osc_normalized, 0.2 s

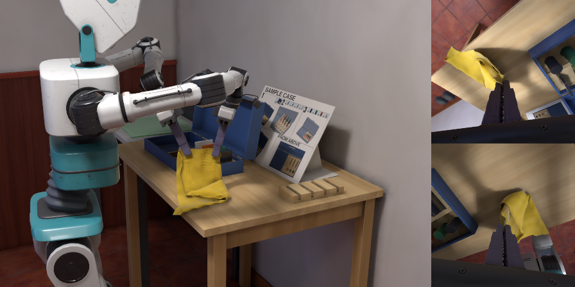R 464 2 148, -23 11 -97, -42 -91 0, 3. L 376 42 148, 40 -16 -90, 34 94 -2, 3. Base. Camera -71 -1671 744, 29 91 -31, 95 -30 0

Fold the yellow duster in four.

[-0.098, -0.098, 0.239, 0.022, 0.018, -0.160, 0.93, -0.058, -0.035, 0.236, 0.005, 0.033, -0.224, 0.96, 0.000, 0.000, 0.000]
